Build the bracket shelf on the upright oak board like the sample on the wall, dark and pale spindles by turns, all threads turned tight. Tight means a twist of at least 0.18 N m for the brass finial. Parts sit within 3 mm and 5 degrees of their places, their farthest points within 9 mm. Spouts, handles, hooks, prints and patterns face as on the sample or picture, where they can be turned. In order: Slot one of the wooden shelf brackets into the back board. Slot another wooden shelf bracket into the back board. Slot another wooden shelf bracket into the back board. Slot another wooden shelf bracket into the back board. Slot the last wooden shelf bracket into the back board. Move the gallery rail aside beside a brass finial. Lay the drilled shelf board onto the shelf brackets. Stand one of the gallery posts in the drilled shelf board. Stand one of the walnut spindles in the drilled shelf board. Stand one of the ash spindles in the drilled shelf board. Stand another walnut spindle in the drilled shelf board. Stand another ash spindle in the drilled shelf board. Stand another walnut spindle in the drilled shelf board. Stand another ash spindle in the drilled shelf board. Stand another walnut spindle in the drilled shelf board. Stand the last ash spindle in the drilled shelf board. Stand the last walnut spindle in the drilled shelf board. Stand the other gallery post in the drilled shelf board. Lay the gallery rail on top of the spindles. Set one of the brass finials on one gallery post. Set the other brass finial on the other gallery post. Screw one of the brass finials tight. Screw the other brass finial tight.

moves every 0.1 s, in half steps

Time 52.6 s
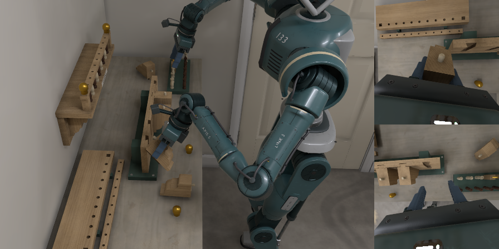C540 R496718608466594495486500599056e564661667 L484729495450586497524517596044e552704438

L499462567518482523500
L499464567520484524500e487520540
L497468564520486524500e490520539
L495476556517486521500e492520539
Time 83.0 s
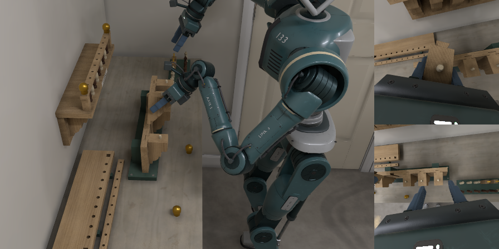C540 R497695601452588493486500599056e563661667 L481714531429571503530526592044e545716471

L529522521527474498500
L533526520525474498500
L533528520524476500500
L527530519524476500500
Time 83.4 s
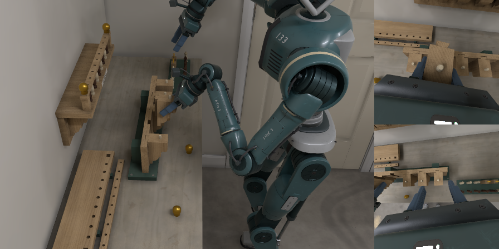C540 R497695601452588493486500599056e563661667 L488720535430571503511507599044e553723477

L514532514518482499500
L498534510512488500500
L487530506506494499500
L484524501
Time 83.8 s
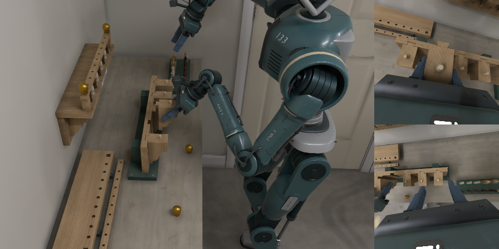C540 R497695601452588493486500599056e563661667 L487727537430571503503499600044e558726479

L490514500500500500500
hold
hold
hold
L484498499
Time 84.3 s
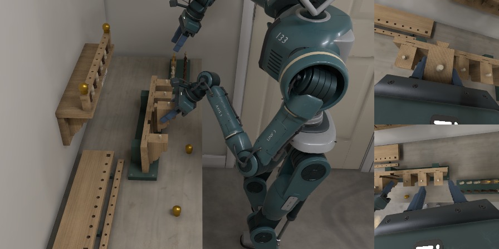C540 R497695601452588493486500599056e563661667 L486728537430571503503499600044e558726479

L469498501
L469502501
L477508502
L488514500
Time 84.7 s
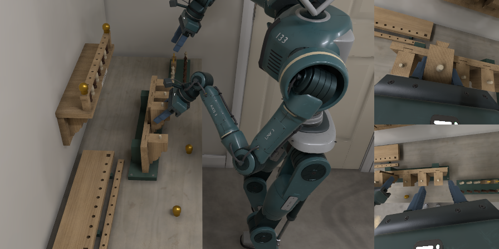C540 R497695601452588493486500599056e563661667 L481729537430571503503499600044e556725480

L496518499
L500526500
L500534500e508502489
L500544500
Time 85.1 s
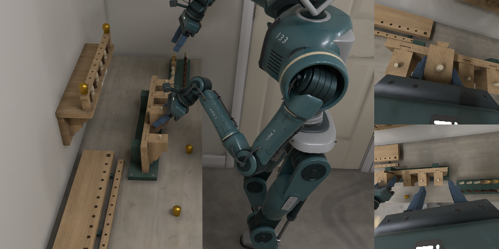C540 R497695601452588493486500599056e563660667 L480734537430571503503499600044e557725478

L500552500
L502554500
L502546500
L502532500
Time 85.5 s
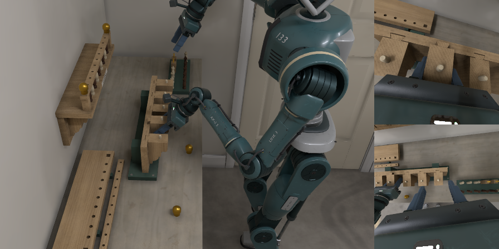C540 R497695601452588493486500599056e563660667 L480745537430571503503499600044e561727477

L500520500
L500510500
hold
hold
L500504500
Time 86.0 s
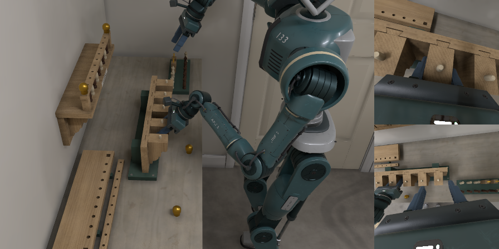C540 R497695601452588493486500599056e563660667 L480748537429571503503499600044e562727477

L500502500500500500512
hold
hold
hold
hold
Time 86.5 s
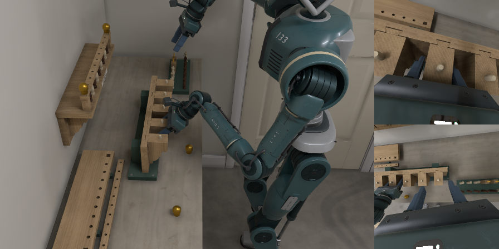C540 R497695601452588493486500599056e563660667 L480748537429571503503499600056e562727477

hold
L518490499
L541480497
L561472498
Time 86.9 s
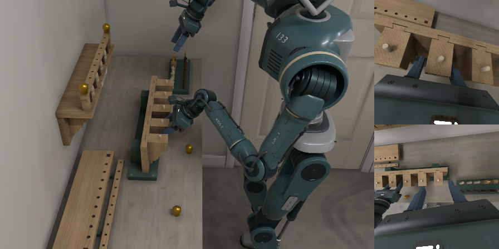C540 R497695601452588493486500599056e563660667 L486745537429571503503499600056e564728476

L567464497500500500476e522508487
L554448491496504497500
L532434481490508496500
L503426468485514493500
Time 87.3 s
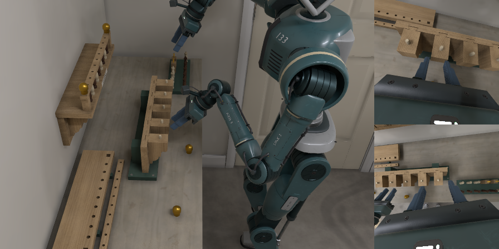C540 R497695601452588493486500599056e563661667 L496733534431572503508503600033e566728473

L483428457479520491500
L474444451478524488500
L472464449478526488500
L472480449477526490500
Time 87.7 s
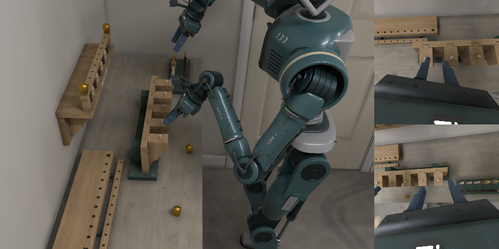C540 R497695601452588493486500599056e563661667 L490722523437578503527518595032e556723468

L472492449477526490500
L474502449480526489500
L474508449480528489500
L472514449480528489500
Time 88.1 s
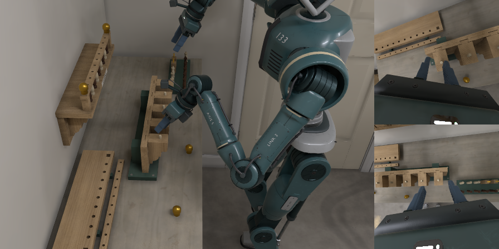C540 R497695601452588493486500599056e563661667 L485723512444583503547529583032e551717459

L472516449482528489500
L474520449482528489500
L474524449482530489500
L474528449484530489500
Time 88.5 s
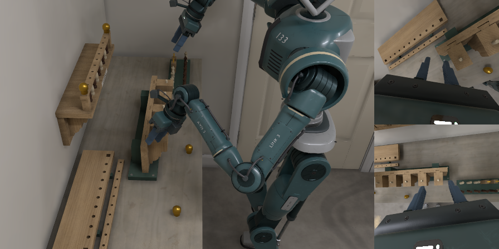C540 R497695601452588493486500599056e563661667 L479727501452588503567534566032e550712449

L474530449484530489500
L474532449484530489500
L474534449484530489500
L474536449486532490500
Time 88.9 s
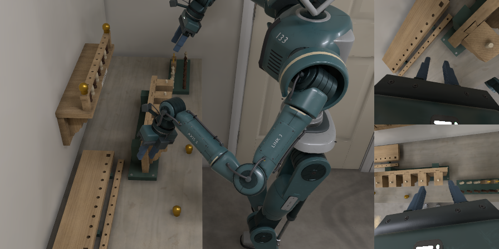C540 R497695601452588493486500599056e563661667 L473734490460592502582535545032e550707442

L474538449487532490500
L476540449487532490500
L476540449487532490500
L474542451488532488500
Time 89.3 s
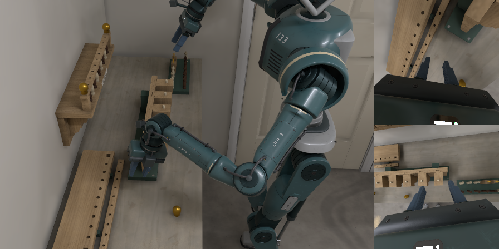C540 R497695601452588493486500599056e563661667 L468743479468595502593531521032e549703439

L474544449488532488500
L471544453489530490500
L470544461491526492500
L471536477495516495500
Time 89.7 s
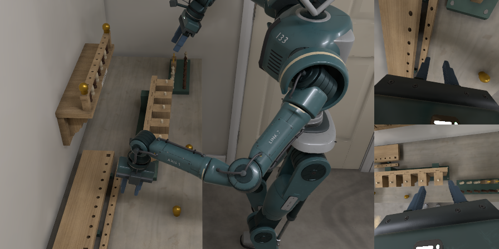C540 R497695601452588493486500599056e563661667 L461753470475597502597525499032e545700440

L475530492498508498500
L484516497
hold
hold
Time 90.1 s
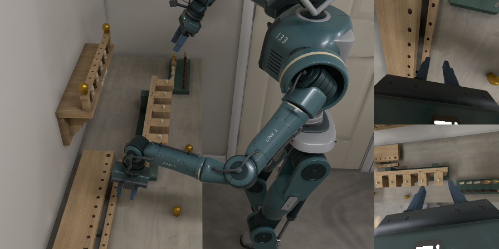C540 R497695601452588493486500599056e563661667 L459756470476597502597524497032e543700443

hold
L488510502
L475520502
L465528502
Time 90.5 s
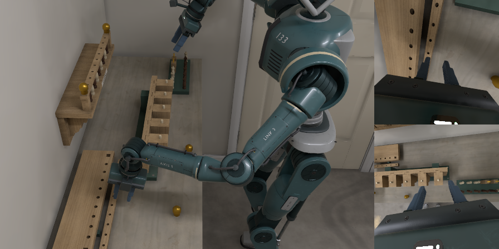C540 R497695601452588493486500599056e563661667 L455758470476597502597524498032e541700445

L461534502
L463536504
L469536503
L480532501
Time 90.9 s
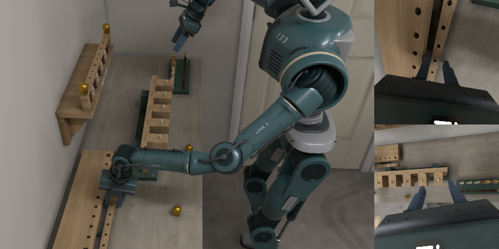C540 R497695601452588493486500599056e563661667 L448766470476597502597524498032e534699455

L490526500
L496516499
hold
hold
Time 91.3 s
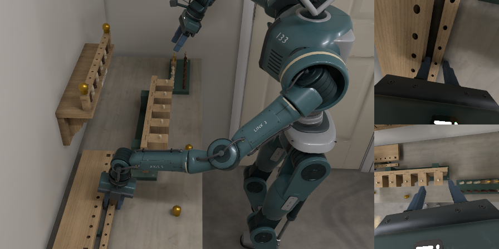C540 R497695601452587493486500599056e563661667 L447769470476597502597524498033e533699458

L500502500500500502467
hold
hold
L500502500
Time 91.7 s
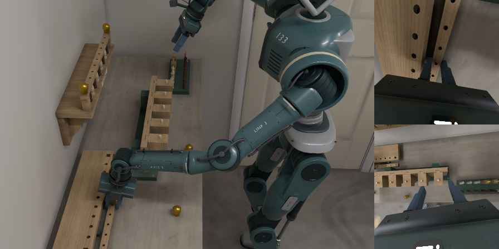C540 R497695601452588493486500599056e563661667 L447769470475597502597525497022e533699458

hold
hold
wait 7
L512486500
L520468499
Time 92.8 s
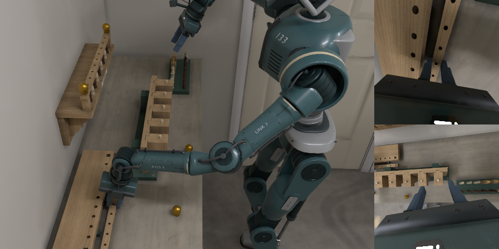C540 R497695601452588493486500599056e563661667 L449767470475597502597525497022e534700456

L509450497500500498500
L488438498
L461426502501500496500
L445418501499500496500
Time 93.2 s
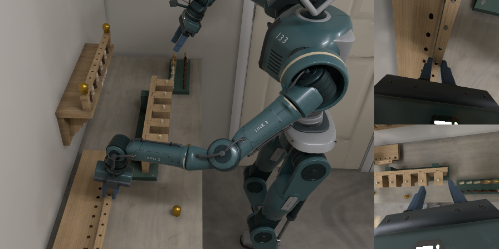C540 R497695601452588493486500599056e563661667 L444753470477597502597523498022e532695454

L455408505499500494500
L482402509499500494500
L524410514499500494500
L560424516499500494500
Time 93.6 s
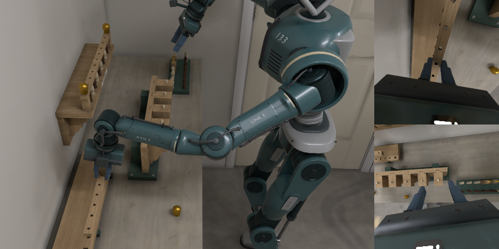C540 R497695601452588493486500599056e563661667 L444734473482598501598518497022e526686456

L586446518501500494500
L598460518501500494500e547520435
L607474518501500494500
L609482518501500494500
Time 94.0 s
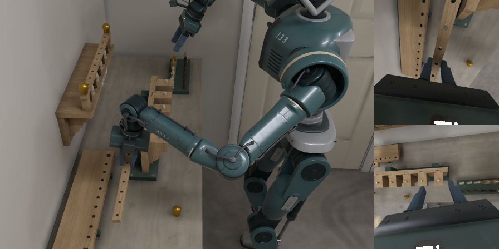C540 R497695601452588493486500599056e563660667 L465725476485599501599515497022e536690443

L611490516501500494500
L609496514501500494500e549506449
L610508512501500494500e552496446
L608522508501500492500e555498450
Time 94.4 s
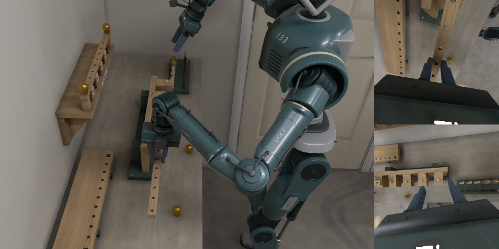C540 R497695601452588493486500599056e563661667 L488725479488599501599512497022e547692432

L603540503499500492500
L594556497499500494500
L581574491501500494500
L563586484501500494500
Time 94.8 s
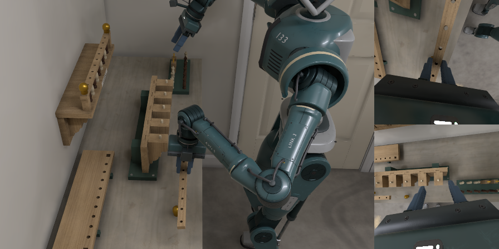C540 R497695601452588493486500599056e563660667 L505736478492600501600508497022e560694423

L546596479501500494500
L532596477501500496500
L519584481501500496500
L509566485
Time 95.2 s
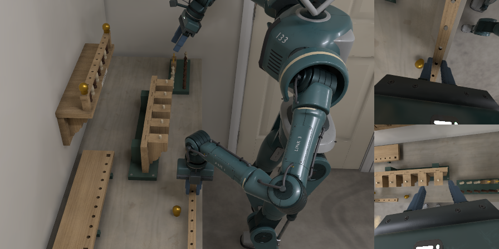C540 R497695601452588493486500599056e563660667 L513757473496600501600504497022e569696421

L503550492
L500538498
L502522500
L500506500498500500500
